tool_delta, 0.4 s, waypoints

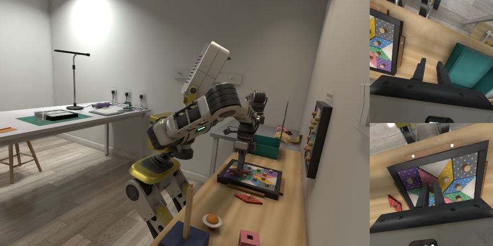R 267 362 840, 0 100 -1, 46 1 89, 13. L 375 292 1069, 0 100 0, 34 0 94, 28. Base. Camera 1214, 2 23 97, 100 -9 0

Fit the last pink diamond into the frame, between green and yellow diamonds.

R500500503500500500487 L500500500 B500500500
